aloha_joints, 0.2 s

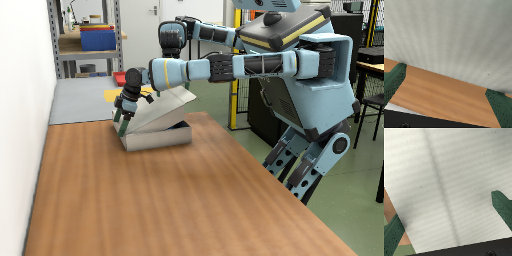R joints 130 24 -98 96 -77 87 157, 498 -85 165, -4 -1 -100, 100 6 -4, 110. L joints 116 -8 -108 29 -83 58 42, 730 -6 69, 37 -13 -92, -3 99 -15, 105. Torso joints 393. Base. Camera 835 1349 561, -26 -90 -35, -96 28 0
[2.026, -0.138, -1.882, 0.512, -1.449, 1.008, 0.739, 0.96, 2.272, 0.424, -1.709, 1.669, -1.348, 1.526, 2.739, 1.00, 0.393, 0.000, 0.000, 0.000]

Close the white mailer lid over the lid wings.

[2.017, -0.146, -1.878, 0.500, -1.441, 1.008, 0.747, 0.95, 2.262, 0.434, -1.720, 1.713, -1.388, 1.486, 2.789, 0.98, 0.393, 0.000, 0.000, 0.000]
